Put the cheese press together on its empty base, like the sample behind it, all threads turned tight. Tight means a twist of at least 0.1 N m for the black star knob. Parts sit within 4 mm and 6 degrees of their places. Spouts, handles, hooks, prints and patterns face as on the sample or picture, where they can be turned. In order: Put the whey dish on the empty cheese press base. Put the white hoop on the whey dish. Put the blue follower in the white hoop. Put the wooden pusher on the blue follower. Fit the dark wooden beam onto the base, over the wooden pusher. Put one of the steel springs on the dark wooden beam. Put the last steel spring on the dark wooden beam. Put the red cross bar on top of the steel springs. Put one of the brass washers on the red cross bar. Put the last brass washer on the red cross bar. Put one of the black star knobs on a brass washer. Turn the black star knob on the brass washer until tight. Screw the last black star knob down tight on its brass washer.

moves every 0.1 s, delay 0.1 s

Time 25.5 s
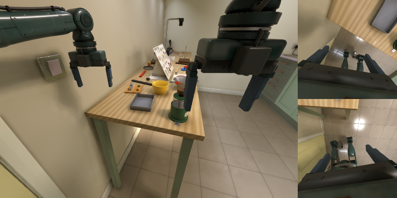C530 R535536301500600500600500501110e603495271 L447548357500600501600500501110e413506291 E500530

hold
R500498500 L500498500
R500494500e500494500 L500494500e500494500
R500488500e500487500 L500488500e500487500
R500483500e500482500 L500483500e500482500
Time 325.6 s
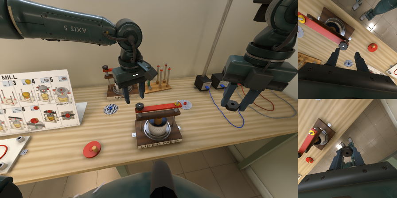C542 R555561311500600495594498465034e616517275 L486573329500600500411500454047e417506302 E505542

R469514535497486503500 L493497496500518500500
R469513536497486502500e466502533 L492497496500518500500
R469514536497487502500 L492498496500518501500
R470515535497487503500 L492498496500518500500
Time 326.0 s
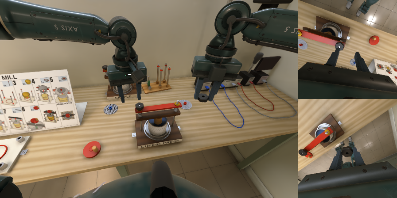C542 R542568326499599489599500485034e601519290 L483572328500600501402500481047e413507300 E505542

R474517530498488503500 L493498496500518500500
R479519524498490502500 L492497495500518500500
R488518514499493501500 L492497495500518500500
R496516505500497501500 L493497496500518500500
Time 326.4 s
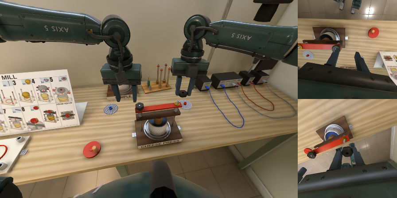C542 R531576338498599484600503502034e589524298 L479571326500600501400500509047e409508299 E505542

R500509501 L493497496500518500500
L493497496500518500500
L492498496500517500500
L492498496500518500500
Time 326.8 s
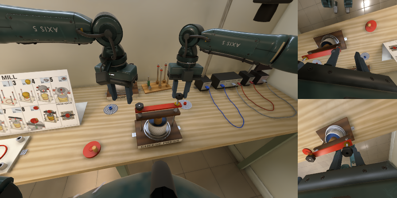C542 R531579339497599484600503503034e589526298 L476570324500600501407500536047e405510297 E505542

L492498496499518500500
L493497496499518501500e494500496
L493497496500518500500e494499495
L493497495500518500500
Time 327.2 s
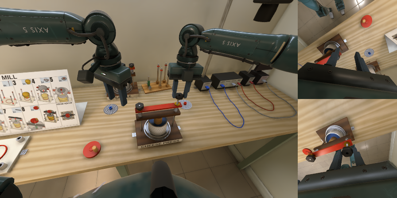C542 R531579339497599484600503503034e590526298 L473569322500600500420499560047e402511296 E505542

L492498496500518500500
L492498496500516500500
L496499498500510500500
hold
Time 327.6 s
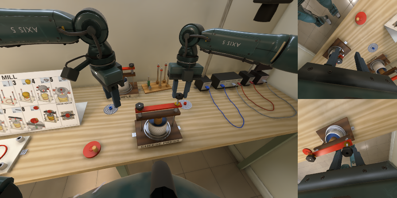C542 R531579339497599484600503503034e590526298 L469568320500600501438499578047e399512294 E505542

L500500500
hold
L499499499500501500500
L497499498500508500500
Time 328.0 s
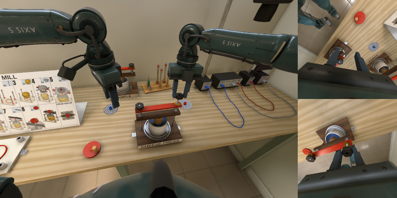C542 R531579339497599484600503503034e590526298 L469567320500600501439499579047e399512294 E505542

L494498497500515500500
L492498496500517500500
L492497496500518500500
L493497496500518500500
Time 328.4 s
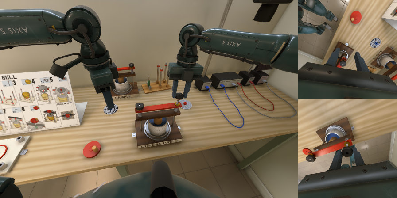C542 R531579339497599484600503503034e590526298 L466566319500600501461499592047e396514292 E505542

L493497496500518500500
L492498496500518500500
L492498496500518500500e493501494
L492498496499518500500e494500494
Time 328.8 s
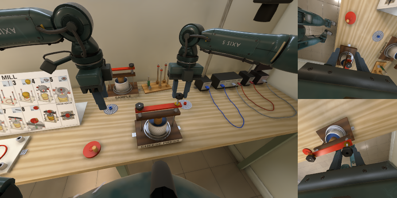C542 R531579339497599484600503503034e590526298 L463565317500600501487499599047e392516290 E505542

L493497496499518500500
L493497496500518500500
L492497496500518500500
L492497496500518500500
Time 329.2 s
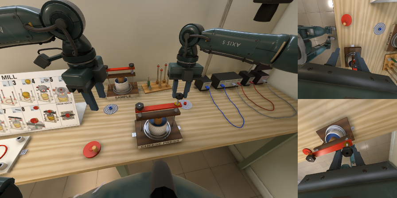C542 R531579339497599484600503503034e590526298 L459564315500600500515500599047e389517288 E505542

L493498496500518500500
L493498496500518500500
L492497496500518500500
L492497495500518500500
